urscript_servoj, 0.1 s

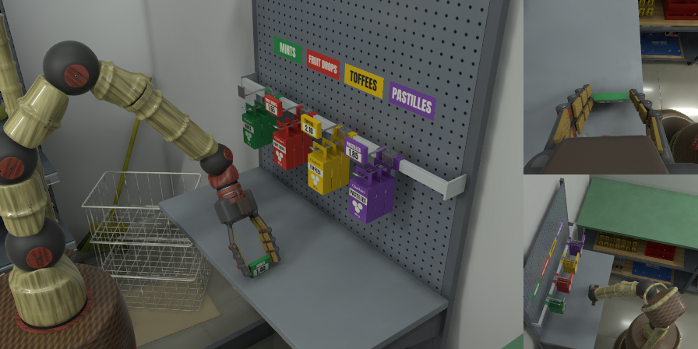R joints -28 -1 35 106 -53 45 119, 532 94 32, 37 -44 -82, -77 -64 0, 74. Torso joints 18. Base. Camera 604 -994 924, -4 86 -51, 100 3 -4
servoj([-0.4957, -0.0161, 0.6139, 1.8546, -0.9189, 0.7896, 2.0729])
rq_move(112)
set_torso([0.018])
set_base([0.000, 0.000, 0.0000])

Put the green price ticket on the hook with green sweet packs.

servoj([-0.4953, -0.0173, 0.6174, 1.8558, -0.9245, 0.7860, 2.0777])
rq_move(149)
